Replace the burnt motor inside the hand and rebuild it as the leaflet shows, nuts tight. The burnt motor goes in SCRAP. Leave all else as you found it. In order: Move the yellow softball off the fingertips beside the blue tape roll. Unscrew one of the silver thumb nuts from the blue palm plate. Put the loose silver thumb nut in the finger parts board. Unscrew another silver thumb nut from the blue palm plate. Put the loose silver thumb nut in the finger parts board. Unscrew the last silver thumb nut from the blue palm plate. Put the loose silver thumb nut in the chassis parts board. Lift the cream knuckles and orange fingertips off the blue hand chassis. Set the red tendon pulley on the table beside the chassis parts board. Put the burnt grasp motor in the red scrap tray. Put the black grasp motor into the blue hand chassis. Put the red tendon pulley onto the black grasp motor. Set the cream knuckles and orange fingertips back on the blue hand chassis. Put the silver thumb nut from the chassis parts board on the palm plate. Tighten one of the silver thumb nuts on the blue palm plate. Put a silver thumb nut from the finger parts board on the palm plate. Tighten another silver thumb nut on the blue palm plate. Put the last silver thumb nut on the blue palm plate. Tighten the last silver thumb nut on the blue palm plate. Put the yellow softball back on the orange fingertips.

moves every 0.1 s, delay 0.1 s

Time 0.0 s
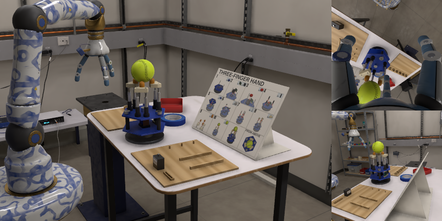C518 R433591619500600501451499587142t500418647i571541647m429541647e398531546

hold
R500497500
R500490500e500491500
R500482500e500482500
R500477499e500478500
R500475500e500479500
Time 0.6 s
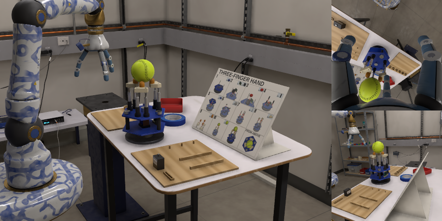C518 R433583619500600501451499587142t500418647i571541647m429541647e398525546

R500477500e500480500
R500481500e500480500
R500485500e500480500
Re500487500
hold
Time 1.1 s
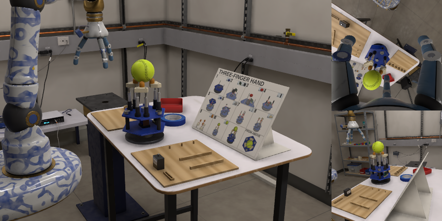C518 R433574619500600501451499587142t500418647i571541647m429541647e398514546

hold
hold
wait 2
Rt500496498i504502498m496502498
Rt500487492i512507493m488507493
Rt500479486i519511487m481511487
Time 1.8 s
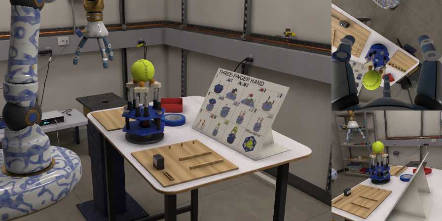C518 R433574619500600501451499587142t500413644i575543645m425543645e398514546

Rt500478483i520512484m480512484
Ri515509487m485509487
Rt500493493
hold
hold
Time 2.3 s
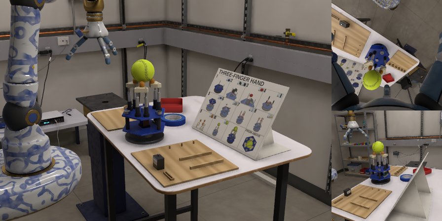C518 R433574619500600501451499587142t500392627i595555629m405555629e398514546

hold
B501504500
B504511499
B507520498
B510528498
B512535497
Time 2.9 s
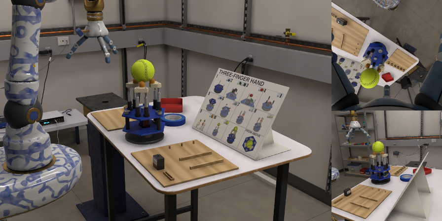C518 R432574628500600501452499588142t500392627i595555629m405555629e396514554

B515542496
B517548496
B518553496
R500499500 B520556495
B521559495
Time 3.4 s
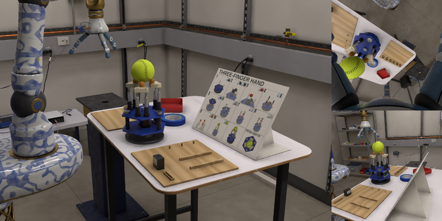C518 R429574655500600501453499588142t500392627i595555629m405555629e392514583

B521560495
B520559495
B520557495
B519554496
B518550496
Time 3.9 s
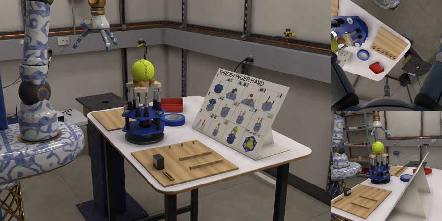C518 R426574688500600501455499589142t500392627i595555629m405555629e387514616

B516545496
B513539497
B511531497
B508524498
B505515499
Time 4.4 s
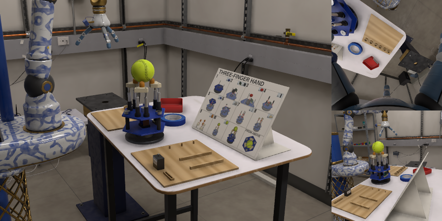C518 R424574708500600501456499590142t500392627i595555629m405555629e385514636

B502506499
hold
hold
hold
R514499484500504500500t500503503i498499502m502499502
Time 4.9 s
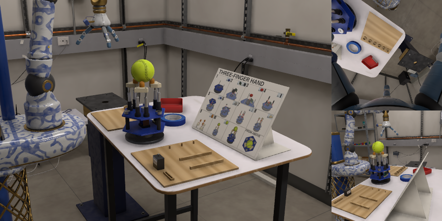C518 R424574710500600501456499590142t500392627i595555629m405555629e384514638

R528498467500508500500t500509507i492495505m508495505
R533498461500510500500t500512510i489493508m511493508
R532498463499510500500t500512510i489494508m511494508
R532498464499510500500t500510508i489494508m511494508
R532498463500510500500t500511507i489494508m511494508
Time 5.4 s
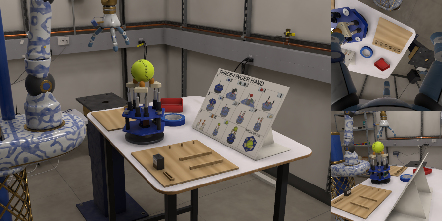C518 R441573690500600501473499596142t500406640i583548638m417548638e383514632

R532498463499510500500t500512507i490494508m510494508
R532498463499510500500t500510505i491495506m509495506
R532498463499509500500t500508503i491494504m509494504
R532498463499509499500t500506501i489494502m511494502
R532498464499510499500t500504500i490494500m510494500
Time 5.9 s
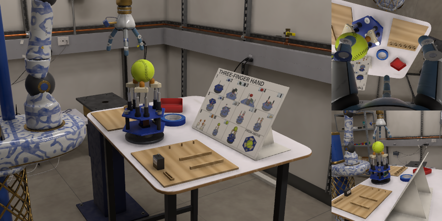C518 R458572669500600501491499600140t500421647i567539647m433539647e387514631

R532499464499510500500t500504500i496498500m504498500
R533498463500510500500i497498500m503498500
R530498465500509499500t500503500
R518499479499505499500t500503500
R505500494t500503500i499500500m501500500
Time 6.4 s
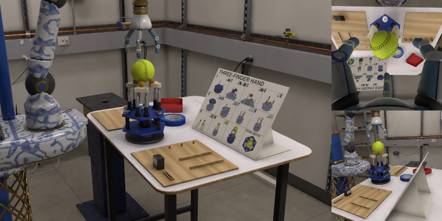C518 R474571651499600501507500600126t500427647i561535647m439535647e396516631

R500500500t500508502i488493502m512493502
Rt500501500i500500499m500500499
R500502500t500500499i502501499m498501499
R500512501
R500523501
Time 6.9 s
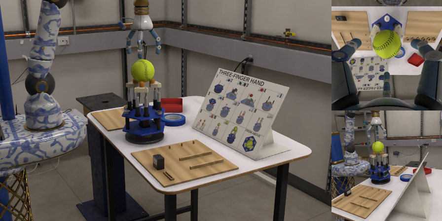C518 R474574651500600500507500600122t500430647i560535647m440535646e395516631

R500528500
R499527500
R499523500
R500519500
R500515500
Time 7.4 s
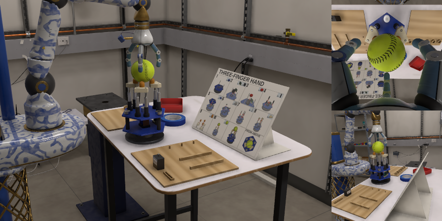C518 R474588651500600500507500600124t500430646i560535646m440535646e396516632

R500511500
R500505500
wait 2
Rt500504500i497498500m503498500
R500500500t500510500i492495500m508495500
Rt500513500i489493500m511493500
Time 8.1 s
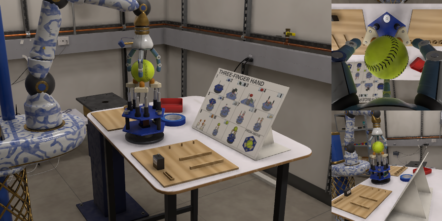C518 R474591651500600500507500600120t500432646i559534646m441534646e396516632

Ri489494500m511494500
Rt500505500i489494500m511494500
Rt500503500i495497500m505497500
Rt500505500i499500500m501500500
Rt500497500i496498500m503498500
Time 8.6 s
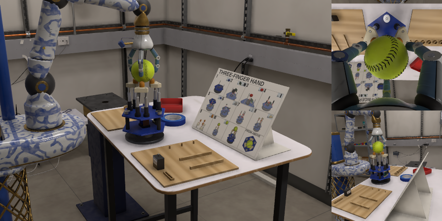C518 R474591651500600500507500600094t500443646i547527646m453527646e396516632

Rt500502501i489494500m511494500
Rt500507500i482489498m518490498
R500498500t500511500i480489498m520489498
R501487501
R503476504t500511500
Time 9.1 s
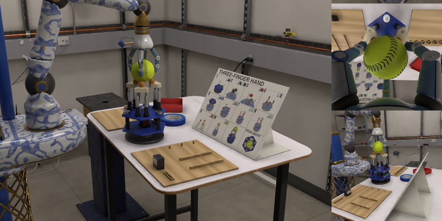C518 R474590651500600500507500600091t500443647i546525646m454525646e396516632

R511475517m518491498
R520479529
R525484537
R525488538500499500500
R523498535
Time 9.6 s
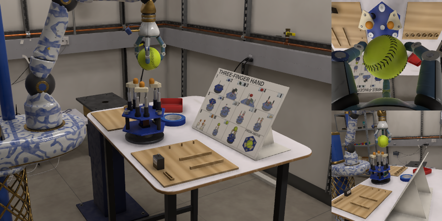C518 R483578665500600499507501600091t500443647i546525647m454525647e409521639

R521508533501499499500
R518520528501499499500
R515530523
R513539520501499500500
R512545518501498500500
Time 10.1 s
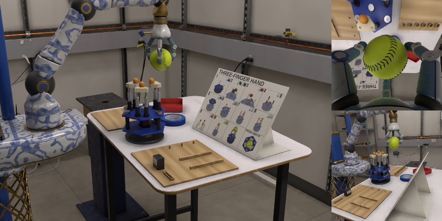C518 R494588680500600500505500600091t500443647i546525647m454525647e421530648

R511546517
R511546516500499499500
R511547516
R511547517500499499500
R511546517
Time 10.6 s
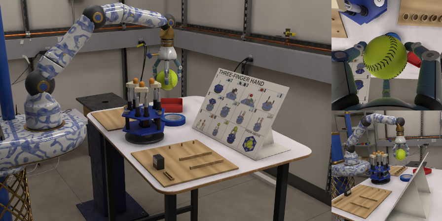C518 R500614690499600500503501600091t500443647i546525647m454525647e430541655

R511546517501499499500i481492498m519492498
R511547517
R511544515501499499500
R507527509
hold
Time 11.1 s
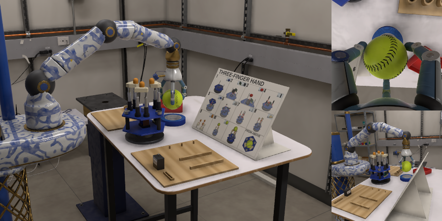C518 R506639699499600500501500600091t500443647i546526647m454525647e438555662

hold
hold
R499511501e499503505
R498521501
R498520501
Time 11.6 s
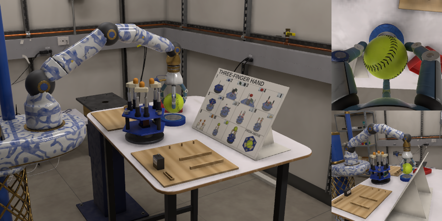C518 R506643700500600500501500600091t500443647i546526647m454525647e438556663

R499515499
R499512499
R500509500
R500504500
hold
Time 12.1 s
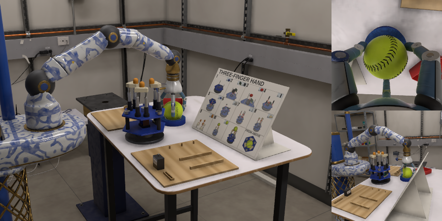C518 R506650700500600500501500600091t500443647i546526647m454525647e439558664

hold
R500500500t500505500i491495499m510496499
Rt500499500i500500501m501500500
Ri501501500m499500500
Rt500499500i501501500m499501500
Rt500498500i501501500m498501500
Rt500497500i502501500
Rt500492500i508505500m492506500
Rt500490500i511507500m489507500
Rt500494500
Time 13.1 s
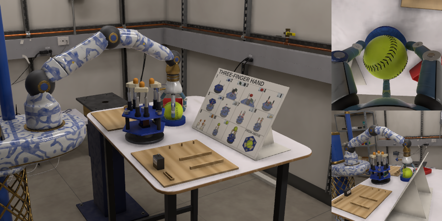C518 R506650700500600500501500600106t500436647i552529647m448529647e439558664

hold
hold
Rm500501500
hold
hold
R500492500
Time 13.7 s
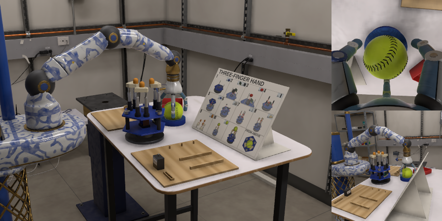C518 R506650700500600500501500600119t500432647i559534647m441534647e439558664

R500477500
R500467500
R500465500
R500473500
hold
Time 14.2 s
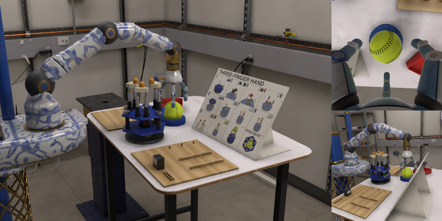C518 R506636700500600501501499600119t500432647i559534647m441534647e436553662

R500497500
hold
hold
R498482498t500506500i496498500m504497500
R495464495t500511500i491495500m509495500
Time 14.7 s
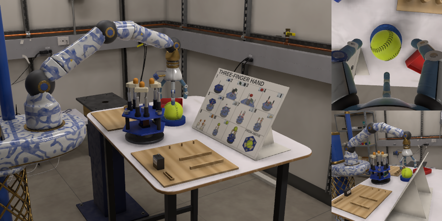C518 R506632699500600500501500600118t500433647i558533647m442533647e435551661

R489457488t500511500i490495500m510494500
R484457482t500508500i490495500m510494500
R481457479500501500500i490494500m510494500
R480457478500501499500t500503500i490494500m510494500
R480458478t500505500i490494500m510494500
